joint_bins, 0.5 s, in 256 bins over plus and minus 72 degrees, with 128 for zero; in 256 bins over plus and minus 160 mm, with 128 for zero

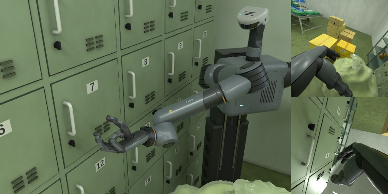R joints 113 15 129 120 40 -50 60, 393 -701 1293, -6 -68 73, 52 -64 -56, 46, tips 17 16 124, 26 78 125, 6 78 125, -13 40 67. L joints 62 70 -17 109 -78 77 -111, 458 58 1385, -16 -73 -67, -99 10 14, 96, tips 17 13 122, 29 -106 124, 6 -107 125, -18 -107 121. Torso joints 736. Camera 1160 -726 1731, -89 18 -41, 21 98 -2

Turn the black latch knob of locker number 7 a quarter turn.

113 129 136 117 171 138 173 122 128 128 128 128 128 128 128 128 128 128 128 128 128 128 128 128 128 128 128 255 128 128 128 128 128 128 128 128 128 128 128 128 128
